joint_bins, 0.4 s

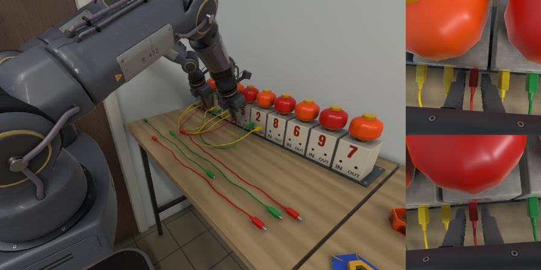R joints -19 73 6 58 -43 35 50, 679 57 54, 43 14 -89, 0 -99 -15, 21. L joints 8 58 8 72 -60 35 34, 681 255 54, 42 13 -90, 0 -99 -14, 21. Torso joints 495. Base. Camera 143 -515 379, 49 74 -46, 82 -57 -5

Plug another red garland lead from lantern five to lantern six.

113 104 113 156 129 131 161 48 115 115 117 142 128 133 158 48 128 128 128 128
